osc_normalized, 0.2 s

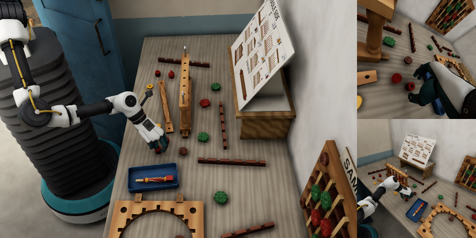R 310 -560 50, 0 0 -100, 39 -92 0, 47, tips 15 16 124, 24 78 126, 6 78 125, -10 41 66, -21 39 59. Base. Camera 42 -1302 1024, 31 61 -73, 86 -51 -6

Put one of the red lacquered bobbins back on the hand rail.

[0.003, -0.002, -0.087, 0.000, 0.000, 0.000, 0.01, 0.000, 0.000, 0.000, 0.000, 0.000, 0.000, 0.000, 0.000, 0.000, 0.000, 0.000, 0.000, 0.000, 0.000, 0.000, 0.000, 0.000, 0.000]
